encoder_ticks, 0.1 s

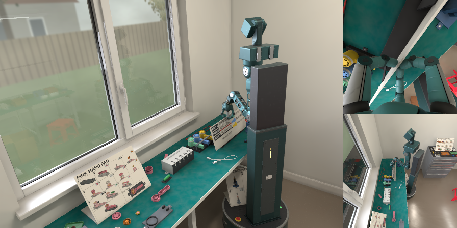R joints -7 -11 132 17 -87 156, 343 62 930, -3 -2 -100, -82 -57 3, 2, tips 0 -13 136, 7 4 133, -7 4 133. Torso joints 764. Base. Camera -1453 923 1803, 91 -19 -37, -24 -97 -10
1970,1926,3551,2240,1060,3828,2,0,-13,136,7,4,133,-7,4,133,764,0,0,2048

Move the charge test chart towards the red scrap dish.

2000,1930,3577,2270,1014,3794,0,0,-2,128,-2,-1,125,3,-2,125,764,0,0,2048
